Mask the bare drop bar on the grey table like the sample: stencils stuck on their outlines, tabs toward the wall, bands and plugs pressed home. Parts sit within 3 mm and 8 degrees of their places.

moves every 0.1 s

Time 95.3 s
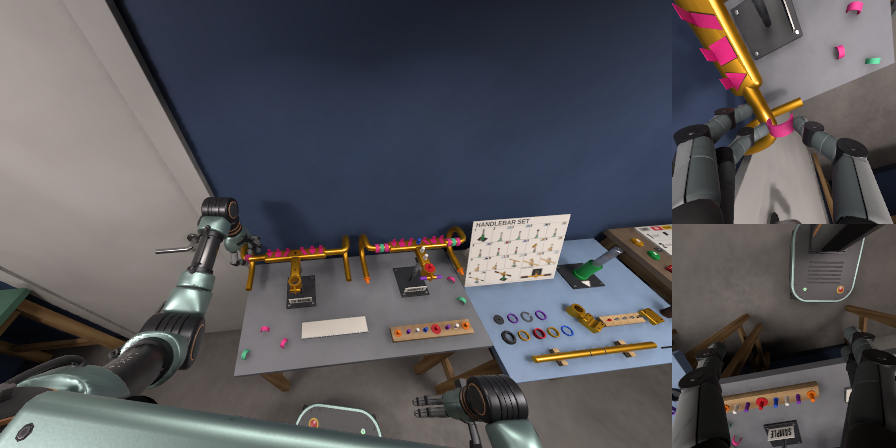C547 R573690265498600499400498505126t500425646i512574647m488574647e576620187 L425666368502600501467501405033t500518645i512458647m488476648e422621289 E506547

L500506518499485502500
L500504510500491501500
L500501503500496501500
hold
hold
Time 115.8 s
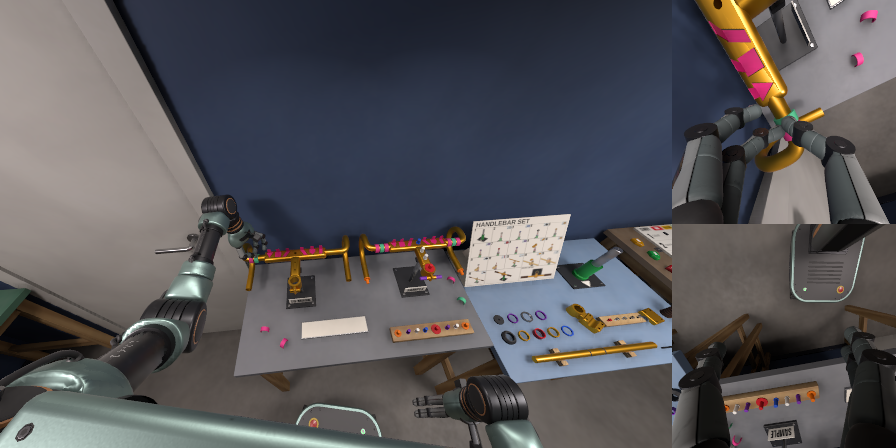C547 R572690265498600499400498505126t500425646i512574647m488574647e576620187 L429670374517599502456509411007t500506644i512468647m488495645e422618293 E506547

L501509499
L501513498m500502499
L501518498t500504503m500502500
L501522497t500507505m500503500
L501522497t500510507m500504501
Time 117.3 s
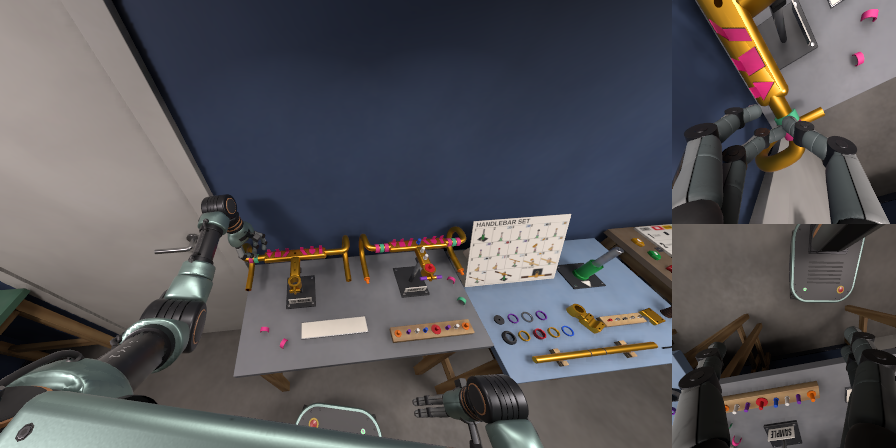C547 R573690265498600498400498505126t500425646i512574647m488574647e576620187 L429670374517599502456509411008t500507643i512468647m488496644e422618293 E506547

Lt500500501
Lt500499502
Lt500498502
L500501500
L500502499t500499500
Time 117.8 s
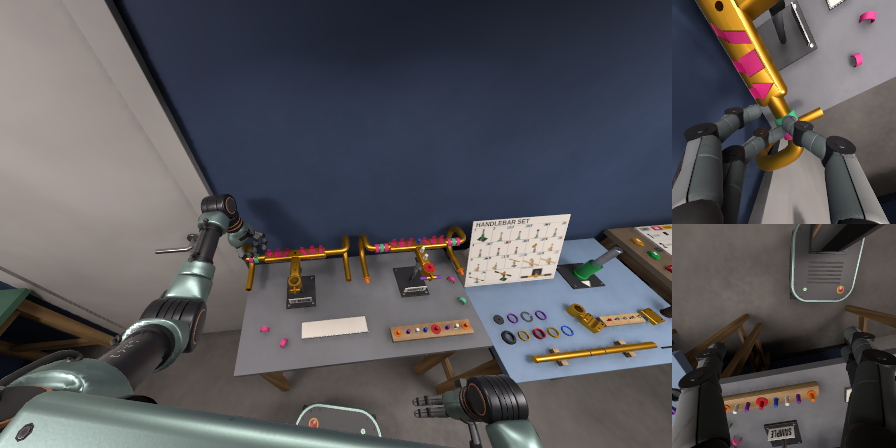C547 R572690265498600499400498505126t500425646i512574647m488574647e576620187 L429669374517599502456509411007t500506644i512468647m488495644e422618293 E506547

L500504498
L501507497
L501509498
L502513499m500501500
L502518499t500501501m500502500
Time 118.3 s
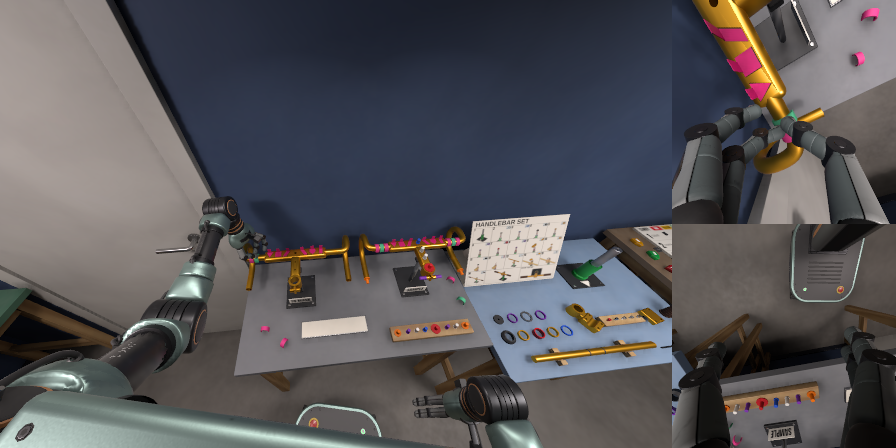C547 R572690266498600499400498505126t500425646i512574647m488574647e575621189 L428671375517599503456510411006t500505643i512468647m488495644e422618295 E506547

L502522499t500502503m500503501
L502523499m500504501
Lt500503505m500505501
Lt500504505
L502524500t500505505m500506500
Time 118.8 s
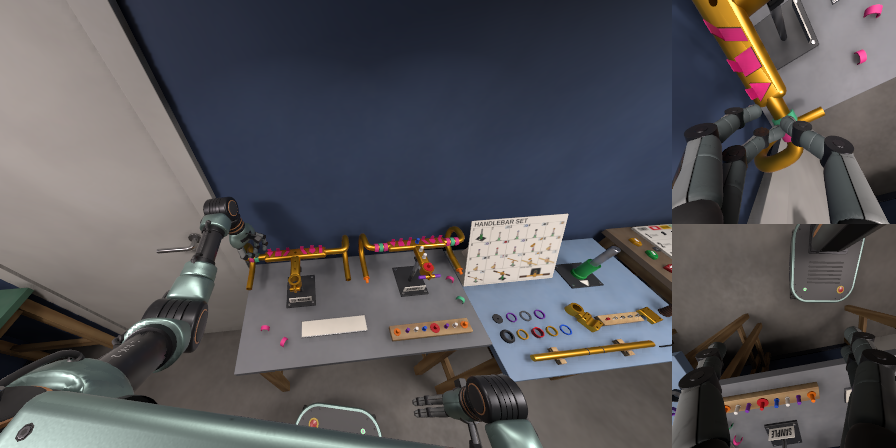C547 R572691267498600499400498505126t500425646i512574647m488574647e575621190 L428671376515599504456511411006t500504644i512468647m488495645e422618296 E506547

hold
hold
L501507499499500499500t500501499m500500499
L500491496t500500499
L504484480498502496500t500501500i500499500m500499500
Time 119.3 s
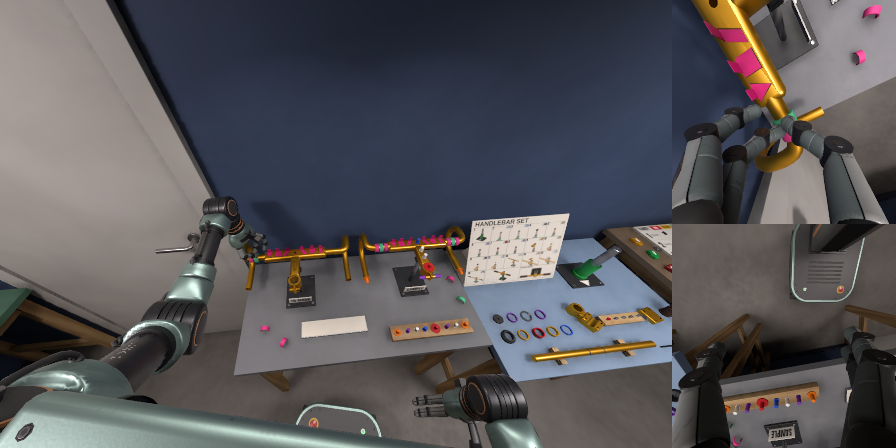C547 R572690266498600499400498505126t500425646i512574647m488574647e576621188 L429670374515599503456510411007t500506644i512468647m488495645e422619293 E506547

L508482462496504493500t500511501i500494500m500489501
L512499447494506491500t500521501i500486500m500479501
L513516447494506491500t500525501i500483500m500476501
L515532451494506491500i500489499
L516539458494506491500i500497500m500490500
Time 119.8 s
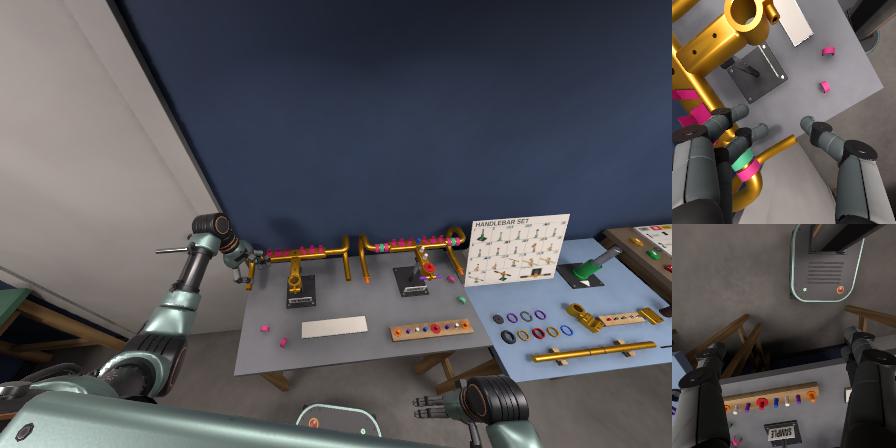C547 R572690266498600499400498505126t500425646i512574647m488574647e576620188 L434673352528596494450509414050t500530646i512452647m488472647e415625278 E506547

L517542462495506492500i500503500
L516541463496506493500i500506500
L517543460497506493500i500507500
L517543460497505494500i500507500
L517542462498505494500i500507500
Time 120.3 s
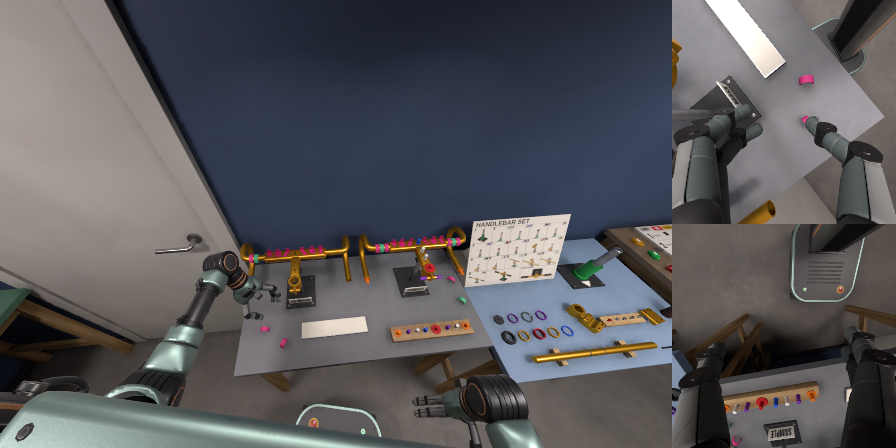C547 R572690265498600499400498505126t500425646i512574647m488574647e576620187 L443695331539591483442510419052t500533646i512459647m488468647e418631262 E506547

L517541463499505494500i500507500
L514536468499504495500i500507500
L511528475499503497500
L508520482500502498500
L505512489
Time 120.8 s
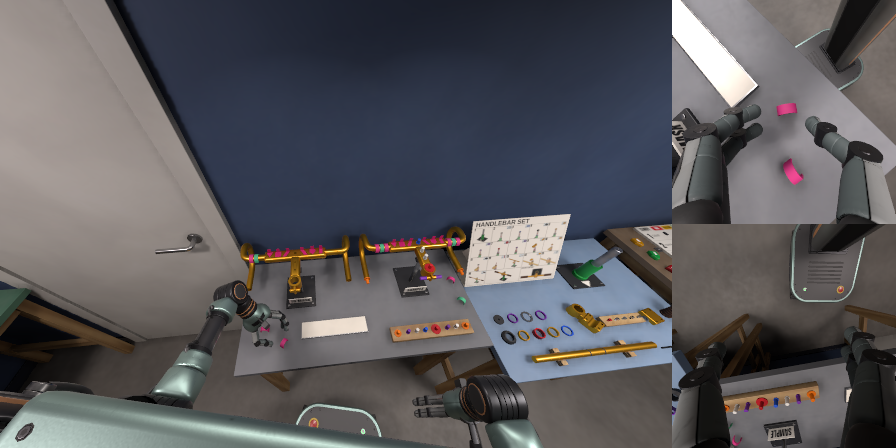C547 R572690265498600499400498505126t500425646i512574647m488574647e576621188 L450712317545587479438513423048t500533646i512467647m488468647e423633255 E506547

L501505495500501499500i500501500
hold
L500499500500500500500
hold
hold
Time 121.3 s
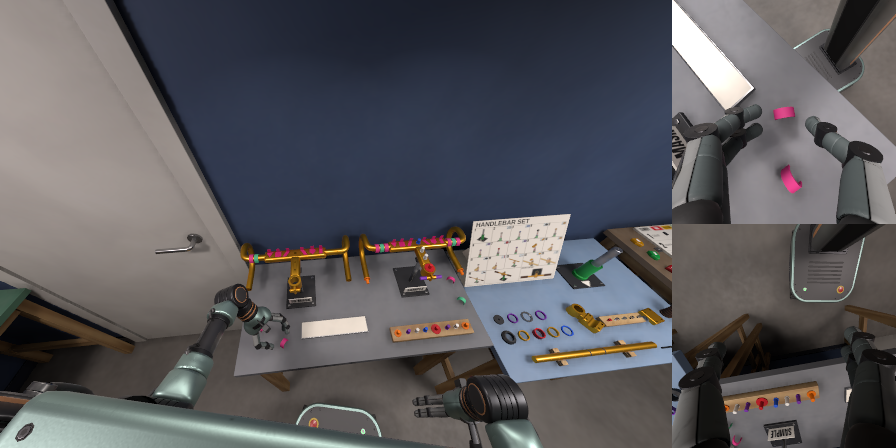C547 R572690265498600499400498505126t500425646i512574647m488574647e576621188 L451713316545587478438513423047t500533646i512468647m488468647e423634254 E506547

L503506497500501500500
L507512496500502500500
L509515496
L508515497
L506512497
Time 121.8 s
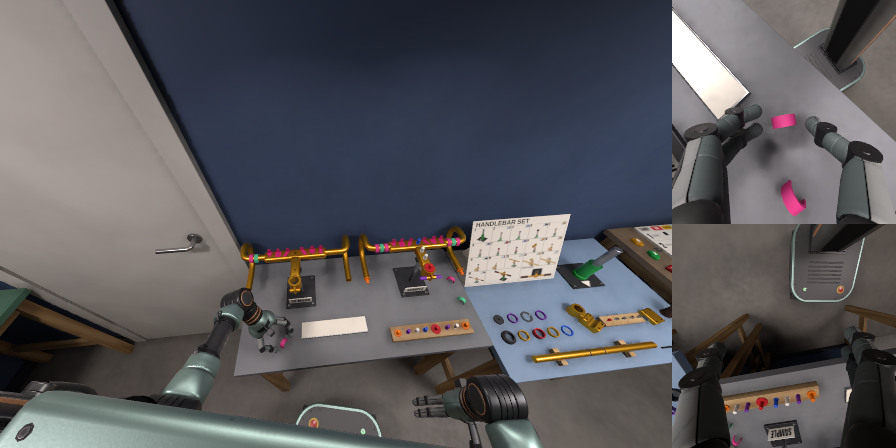C547 R572690266498600499400498505126t500425646i512574647m488574647e575621188 L453719314545587477436513424047t500533646i512468647m488468647e427634256 E506547

L505508498
L502503498
hold
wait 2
Li500492500m500506500
Lt500493501m500505501
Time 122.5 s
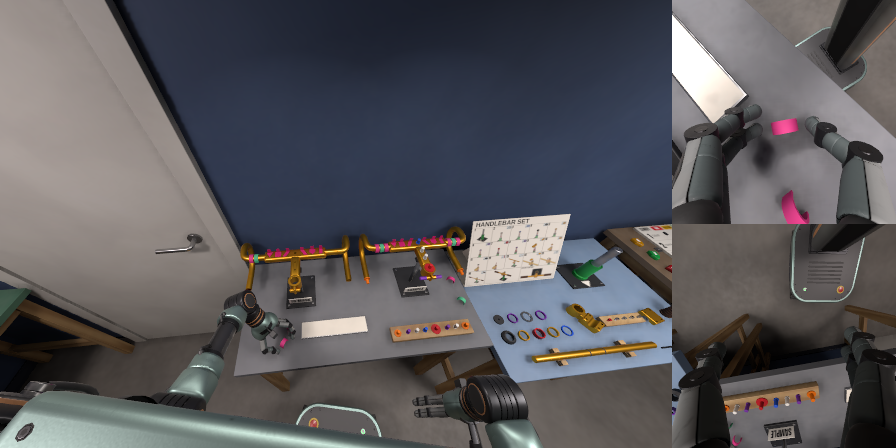C547 R572690266498600499400498505126t500425646i512574647m488574647e575621188 L455721314545587478436513424047t500532645i512467647m488469647e428634256 E506547

Li500492500m500505501
Li500495500m500506501
Lm500507500
Li500498500m500507499
Lm500506499
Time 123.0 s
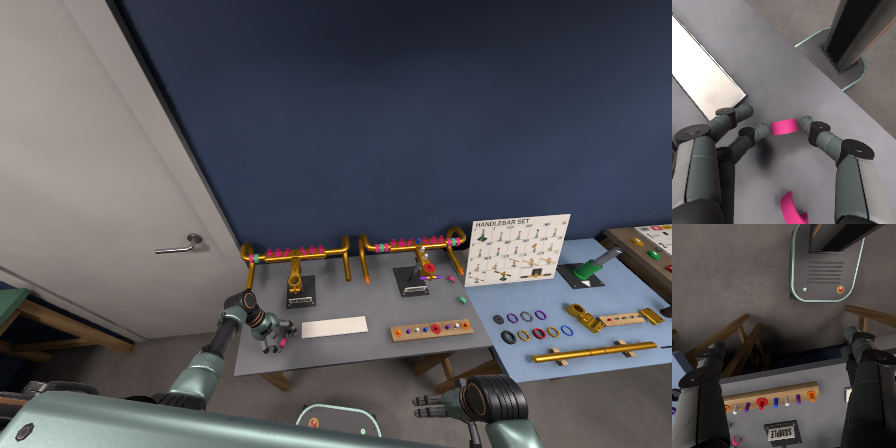C547 R572690266498600499400498505126t500425646i512574647m488574647e576621188 L455721314544587477436513424040t500526646i512458647m488479647e428634256 E506547

hold
hold
Lm500502500
L500497499m500503499
L500491499m500504499
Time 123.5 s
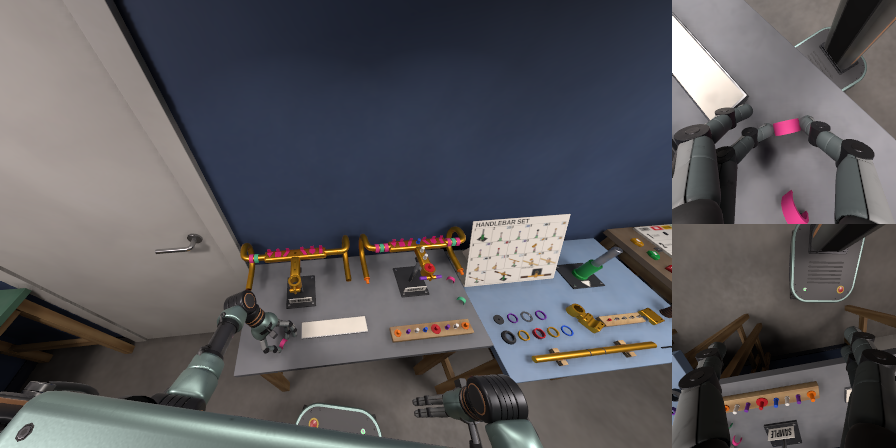C547 R572690266498600499400498505126t500425646i512574647m488574647e575621188 L455720314545587478436513424039t500526647i512458647m488482647e428634256 E506547

L497477504500499500500t500498500m500505498
L493458514501497499500t500497500
L489447524502494499500t500496500
L486447531502492498500
L484451537502491498500m500503499
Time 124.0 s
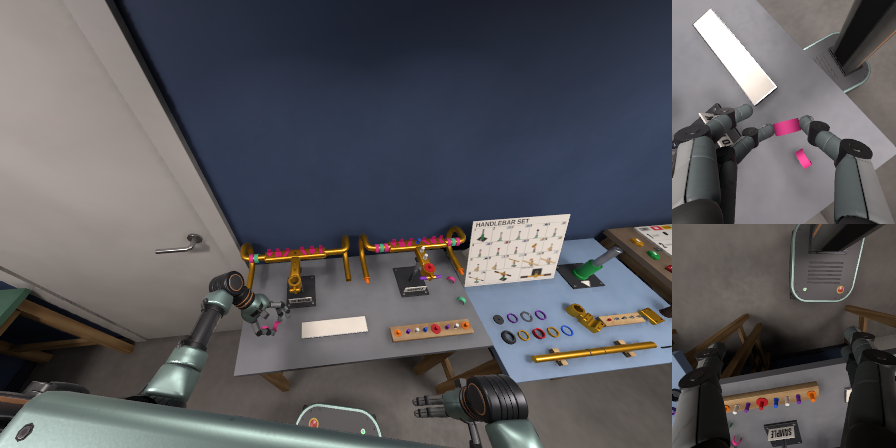C547 R572690266498600499400498505126t500425646i512574647m488574647e575621188 L450698325548587484444516419038t500526647i512458647m488482646e420633255 E506547

L481452542502490498500
L481456542502489497500
L481457542503489497500
L480459543502488498500
L480460545502487498500
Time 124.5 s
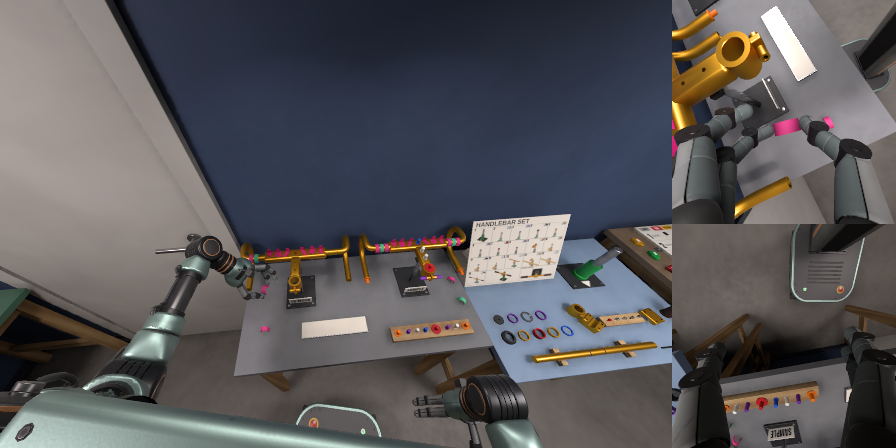C547 R573690266498600499400498505126t500425646i512574647m488574647e576621188 L440676347553585497462521410038t500525647i512458647m488482646e409626268 E506547

L480464549501486499500
L482471551499485500500
L485481550497486501500
L491494542495488502500
L497504528495492502500
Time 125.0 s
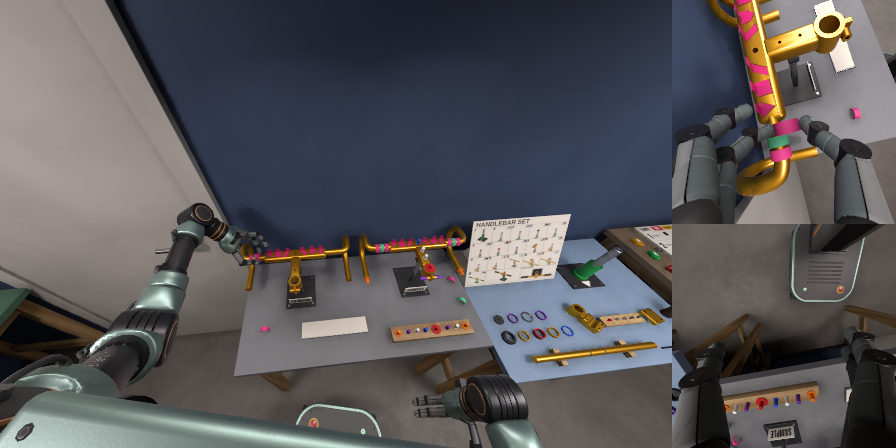C547 R573690265498600499400498505126t500425646i512574647m488574647e576620187 L433667371552585505483516403038t500525647i512458647m488482646e411617287 E506547

L500505517497494502500
L500502507499497502500
L500500501
hold
hold
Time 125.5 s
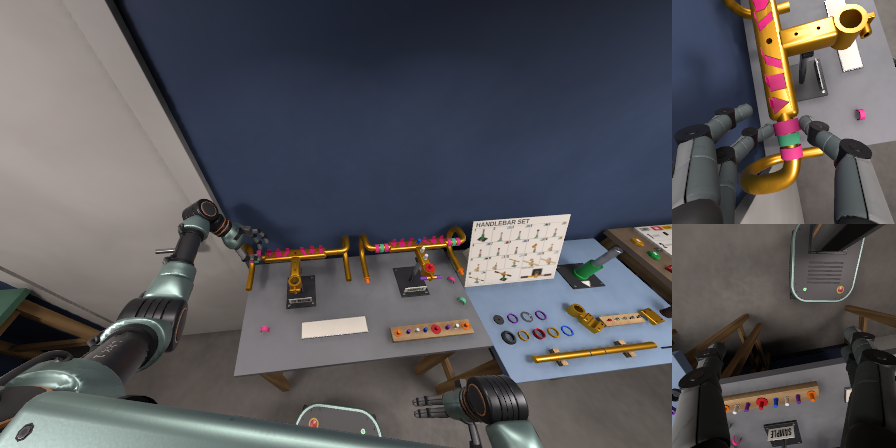C547 R572690265498600499400498505126t500425646i512574647m488574647e576620187 L433668375550586505486514402038t500525647i512458647m488482646e414615293 E506547

hold
L501501500501502500500
L501502500502504501500
L501504500503504501500
L501505499503503500500
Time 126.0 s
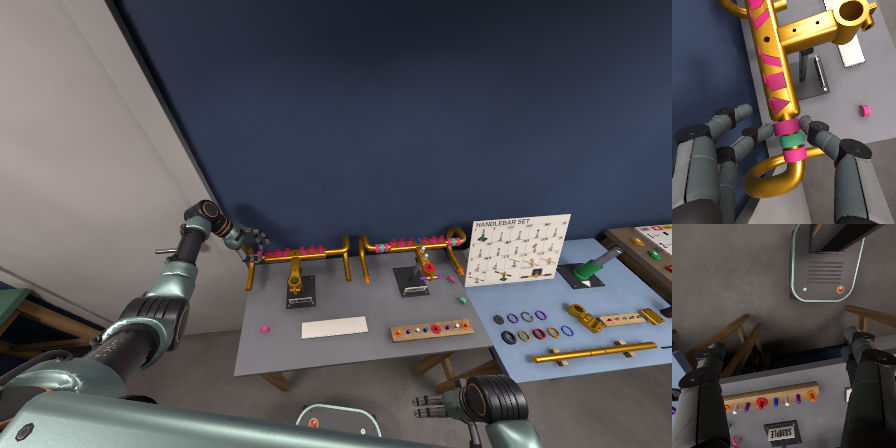C547 R572690265498600499400498505126t500425646i512574647m488574647e576620187 L433670375549587505482516403038t500525647i512458647m488482646e414615293 E506547

L500506499
L500506499500501500500
L500506499
L501506499
L501507499
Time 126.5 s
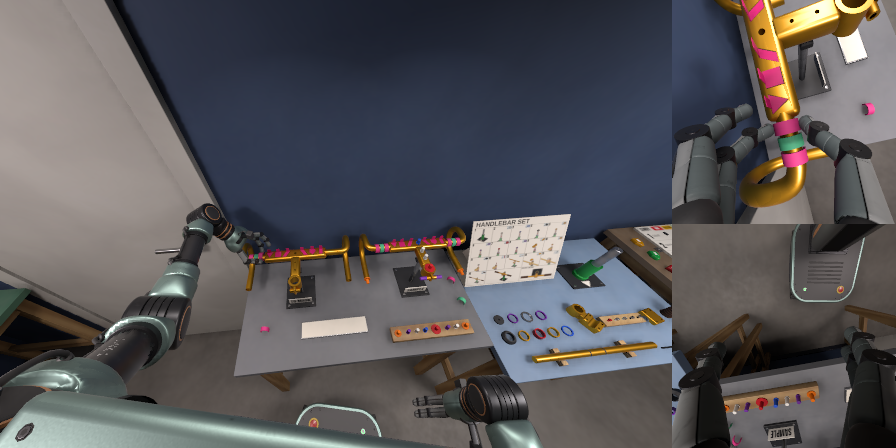C547 R572690265498600499400498505126t500425646i512574647m488574647e576620187 L433673375550587505481517403038t500525647i512458647m488482646e415615294 E506547

L500508499
L500506499
hold
hold
Lt500508500i500509500m500494500
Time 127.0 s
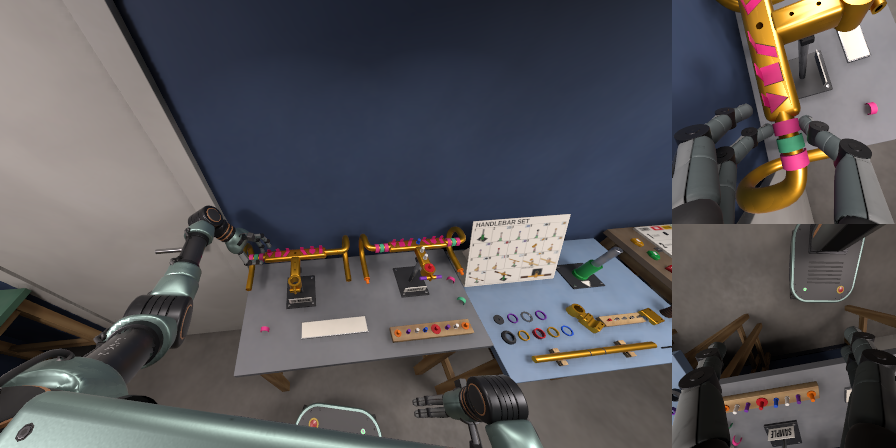C547 R572690265498600499400498505126t500425646i512574647m488574647e576620187 L433675375550587505481517403038t500525647i512458647m488482646e416615294 E506547

Lm500495500
Lt500507499m500495499
Lt500508500m500495500
Lt500505499m500494500
Lt500501499i500501500m500492501
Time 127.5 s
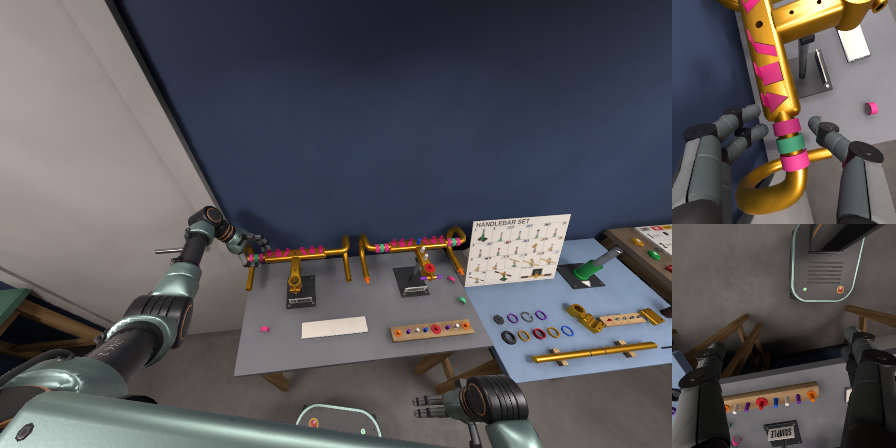C547 R572690265498600499400498505126t500425646i512574647m488574647e576620187 L433676375550587505481517403049t500537647i512466647m488474646e416615294 E506547

Lm500492501
hold
Lt500499500m500498500
hold
hold
L501493498
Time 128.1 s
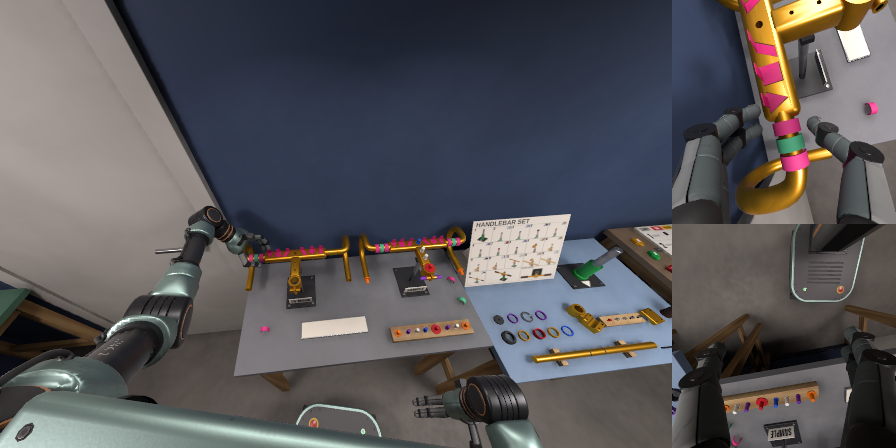C547 R572690265498600499400498505126t500425646i512574647m488574647e576620187 L433676375550587505481517403050t500535646i512467647m488468647e416615294 E506547

L500488498500498501500
L500485498497488506500
L500487497492476513500
L500489497489468517500m500499500
L500493498488465518500
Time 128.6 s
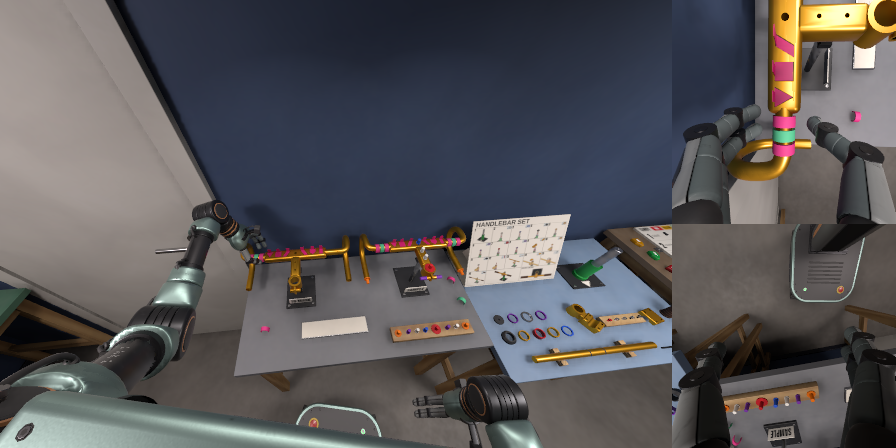C547 R573690265498600499400498505126t500425646i512574647m488574647e576620187 L432670375530595509513505401050t500535646i512467647m488468647e417618290 E506547

L500496499488463519500
L500498499489464519500
L500499499490470516500
L499499499493477512500
L499499498496487507500
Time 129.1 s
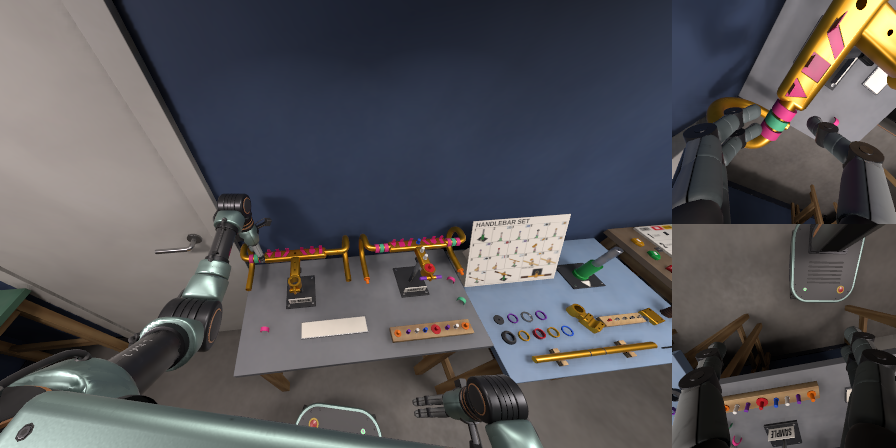C547 R572690265498600499400498505126t500425646i512574647m488574647e575620187 L431670374501600501560500420050t500535646i512467647m488467647e429619294 E506547

hold
hold
L500499499
Lt500490500i500507500
Lt500493501i500505501
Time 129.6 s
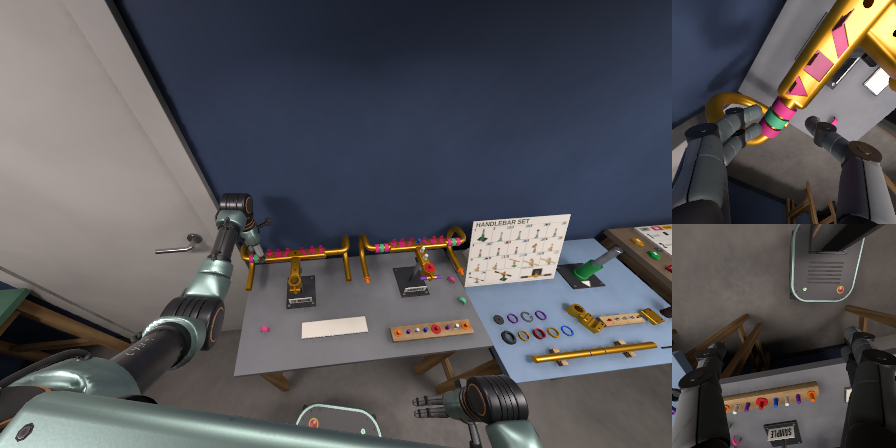C547 R572690265498600499400498505126t500425646i512574647m488574647e576620187 L431670374500600500561500421044t500530646i512470647m488467647e430619295 E506547

Lt500493501i500505501
Lt500492500i500506500
Lt500491500i500506500
Lt500491499i500507500
Lt500491499i500507500
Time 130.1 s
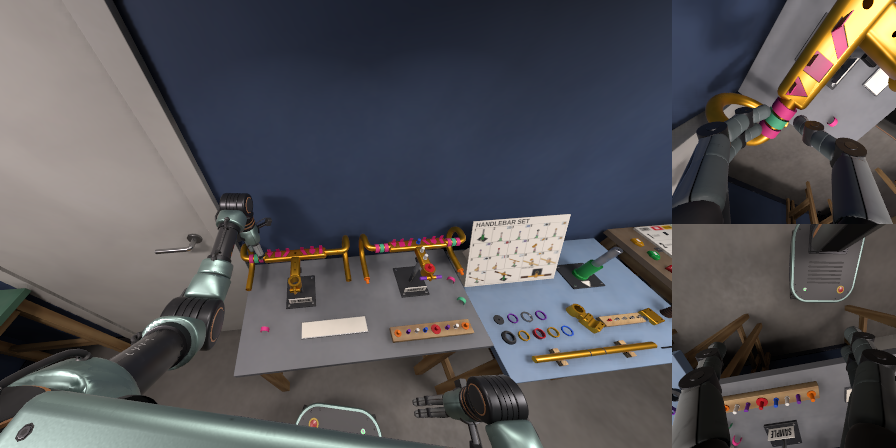C547 R572690265498600499400498505126t500425646i512574647m488574647e576620187 L431670374500600500561500421028t500518646i512478648m488467647e430619295 E506547

Lt500491498i500507499
Lt500491498i500507499
Lt500492498i500507498
Li500507499
Li500507499
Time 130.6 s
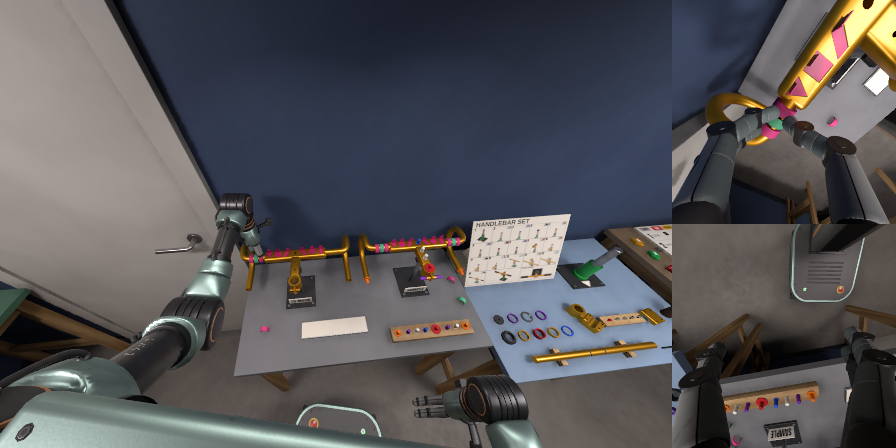C547 R572690265498600499400498505126t500425646i512574647m488574647e576620187 L431670374500600500561500421011t500506644i512488646m488467647e430619295 E506547

Li500506499
Li500506498
L500500499
L500502499i500503499
L500504499
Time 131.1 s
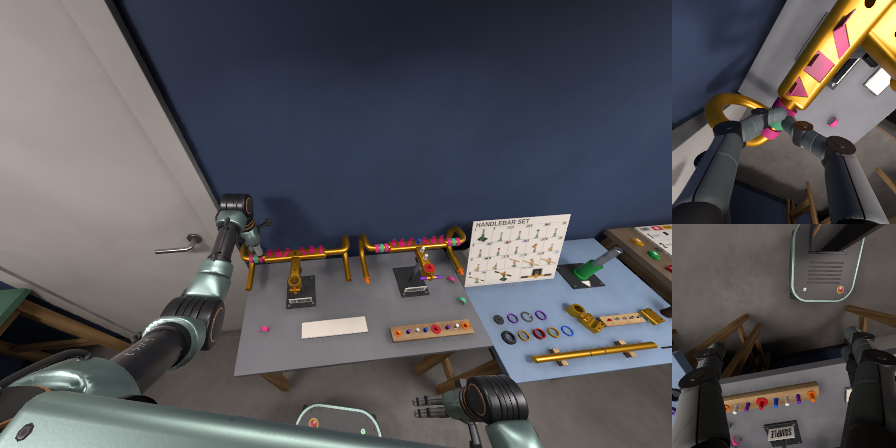C547 R572690265498600499400498505126t500425646i512574647m488574647e576620187 L431670374500600500561500421008t500506644i512495644m488467647e430619295 E506547

L500507498
L500509498
L500514498t500500501
L500519499i500502500
L499523499t500501503
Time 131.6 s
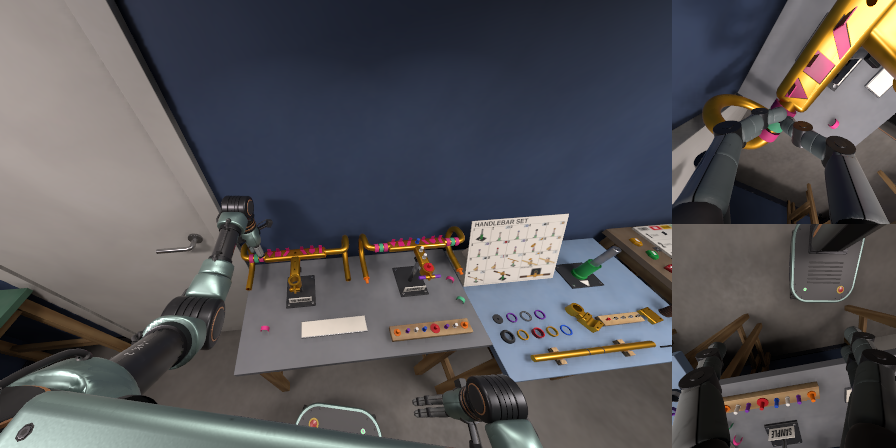C547 R572691267497600499400498505126t500425646i512574647m488574647e575621190 L430672376500600502561501421006t500505643i512495644m488467647e430619297 E506547

L499523499t500502504i500503500
Lt500503505i500504501
Lt500506506i500505501
Lt500509506i500506500
L498522500t500505503i500501499
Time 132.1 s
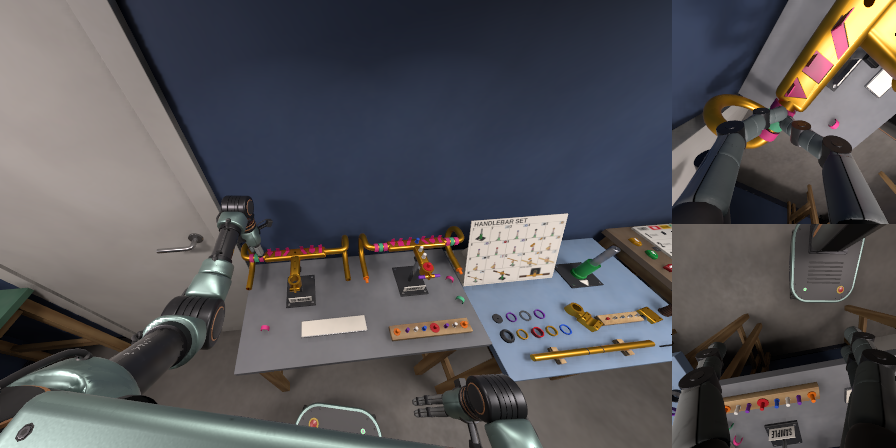C547 R572691267497600499400498505126t500425646i512574647m488574647e574621191 L430671377500600502561502421005t500504644i512496646m488467647e429619298 E506547

L499507499499500500500t500501500i500500499
L500491496500499500500i500499500m500499500
L501483483502495500500t500503500i500498500m500497500
L502482466505490500500t500514500i500487500m500492500
L504501450506485500500t500525501i500477501m500484500
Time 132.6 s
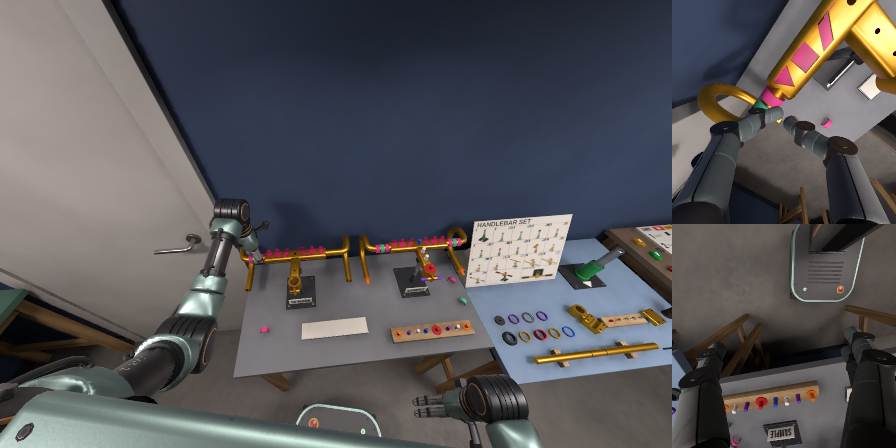C548 R572690265498600498400498505126t500425646i512574647m488574647e576620186 L432667364500600506568504427019t500512644i512488645m488462647e428624285 E506547

L504520445505483499500t500524501i500478501
L504538450504483499500t500516501i500485501m500493500
L503547458503484498500m500501499
L503551462502484497500m500505500
L502550463502484497500m500506500
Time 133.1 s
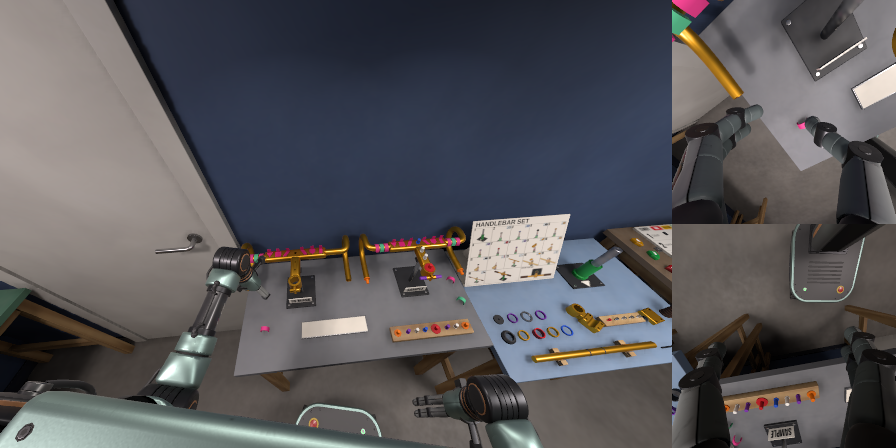C547 R572690265498600499400498505126t500425646i512574647m488574647e576621187 L434688343500599512587506451053t500532646i512469646m488455646e424633259 E506547

L503551462503485498500i500499500m500506500
L503549463503486498500m500507500
L502542467503488498500m500507500
L502534474502490499500m500507500
L501523483502493499500m500506500
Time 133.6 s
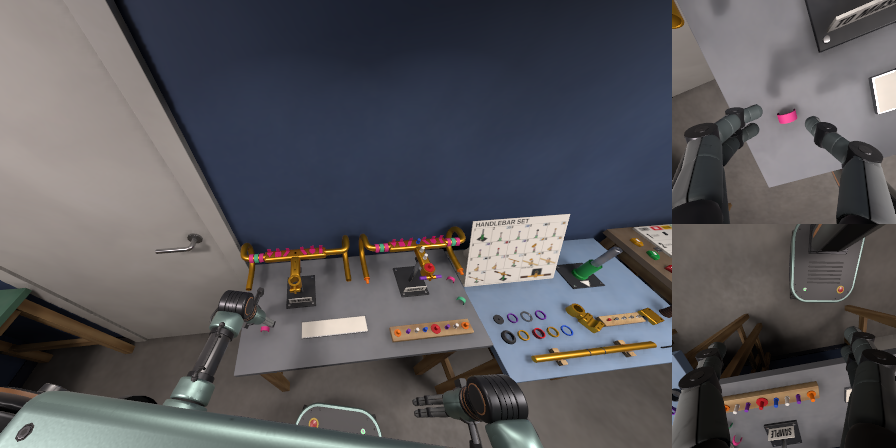C547 R572690266498600499400498505126t500425646i512574647m488574647e576621188 L435710327500599517596505471048t500532646i512469646m488465647e426635242 E506547

L501515489501495499500
L500507495
hold
hold
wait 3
L500499501
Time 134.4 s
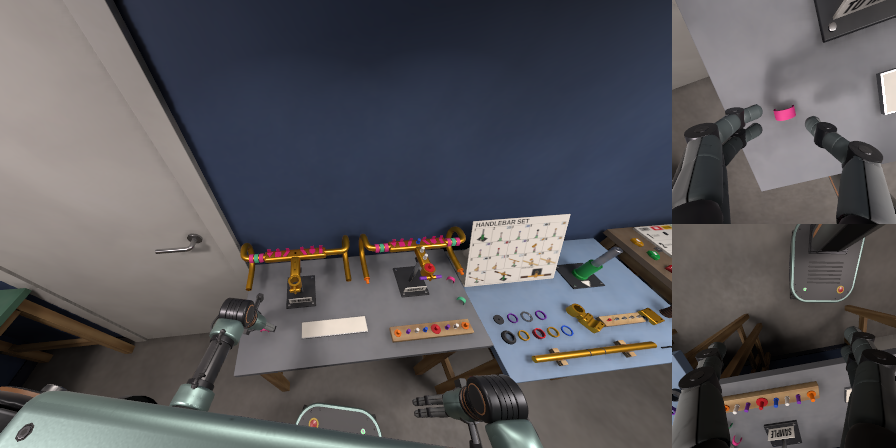C547 R572690266498600499400498505126t500425646i512574647m488574647e576621188 L435712325500598517596504474047t500532646i512469646m488468647e427634239 E506547

hold
hold
hold
L500507500
L501513501500499500500
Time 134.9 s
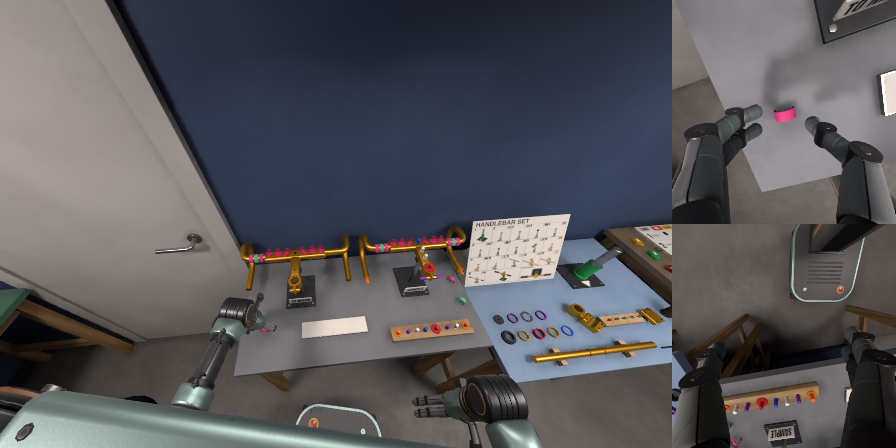C547 R572690266498600499400498505126t500425646i512574647m488574647e576621188 L435713326500598517596504474047t500532646i512469646m488468647e427635239 E506547

L501517502
L500517503
L500513502
L500508501
L500504501
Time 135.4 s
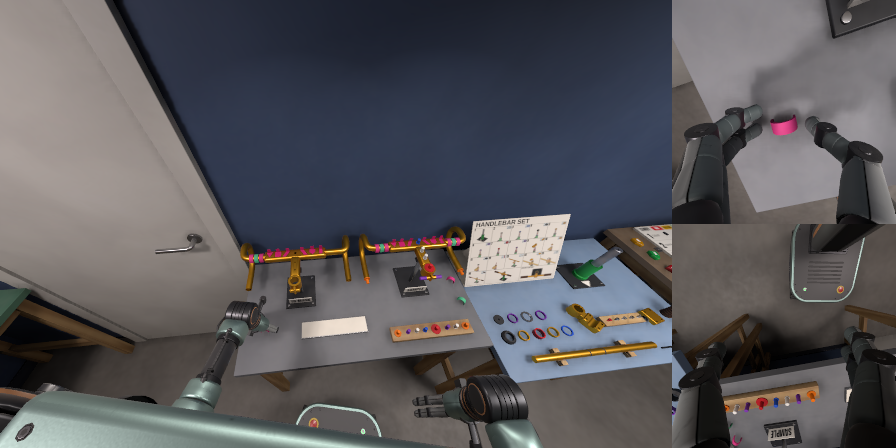C547 R572690265498600499400498505126t500425646i512574647m488574647e575621188 L435721327500599517597504475047t500532646i512469646m488468647e429635242 E506547

hold
hold
hold
Lt500492501i500491501m500505501
hold
Lt500492500i500492500m500506501
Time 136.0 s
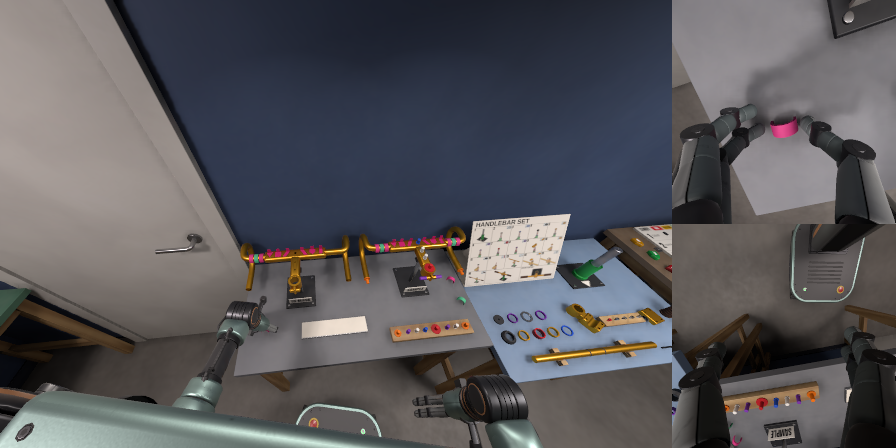C547 R572690266498600499400498505126t500425646i512574647m488574647e575621188 L435721327500598517597504475042t500526646i512461647m488472647e429635243 E506547

Lt500491499i500495499m500507500
Lm500507499
Lt500496499m500507499
Lt500498500m500508499
Lt500497499
Lt500495499
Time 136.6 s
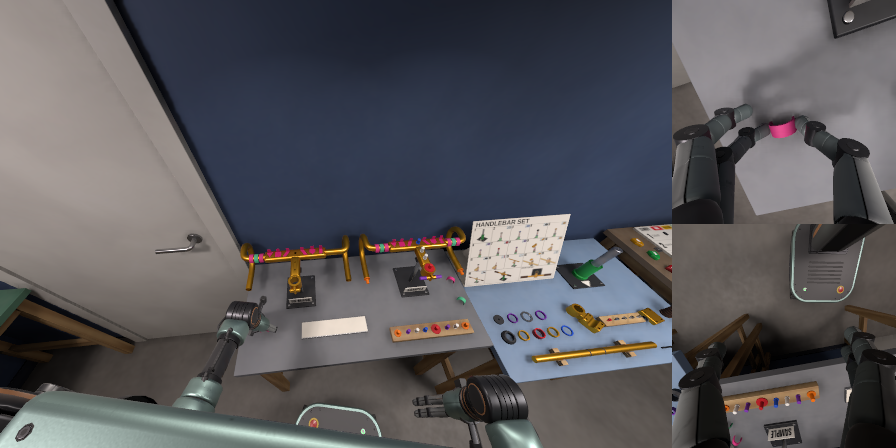C547 R572690266498600499400498505126t500425646i512574647m488574647e575621188 L435721327500598517597504475036t500521646i512458646m488478648e429635243 E506547

Lt500493498
Lt500492497
Lt500491497
L500499499
L499494499
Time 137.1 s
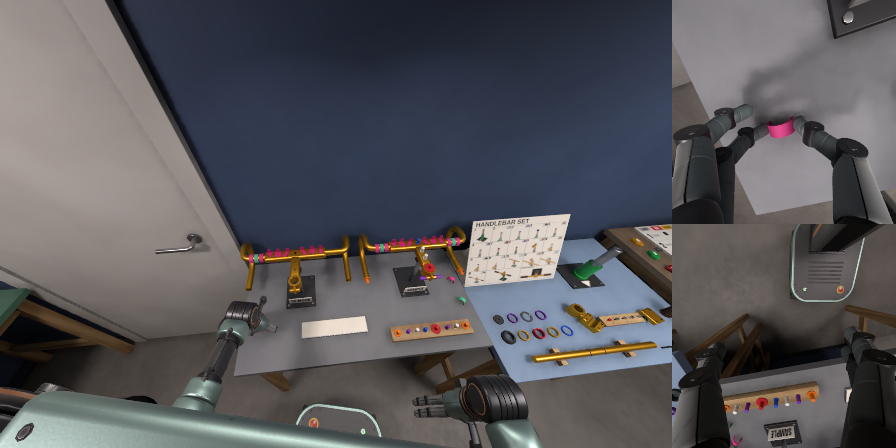C547 R572690266498600499400498505126t500425646i512574647m488574647e575621188 L435721327500598517597504475034t500518645i512458646m488476648e429635243 E506547

L500485500500501500500
L503465505499506500500
L508446510498512500500
L513439516497518499500
L517439520496522498500
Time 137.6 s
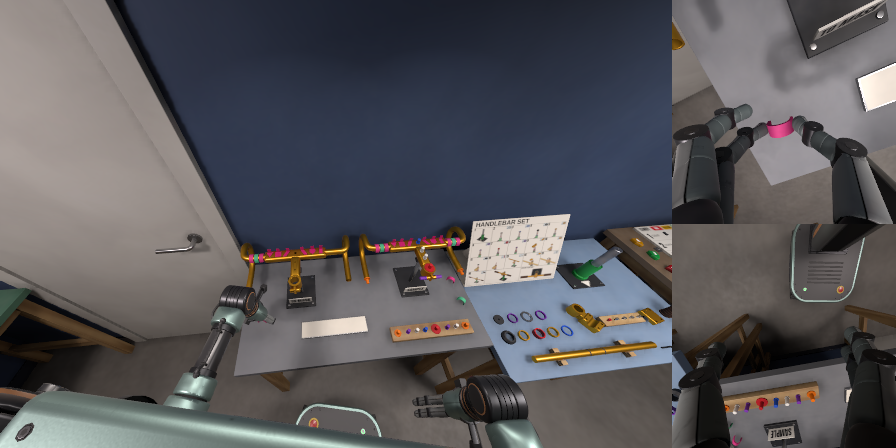C547 R572690266498600499400498505126t500425646i512574647m488574647e576621188 L438702331503599515592504460034t500517645i512458646m488475648e427635244 E506547

L520442523495524498500
L522442526496526498500
L526446527497528497500
L529450529497528497500
L535456533499528497500
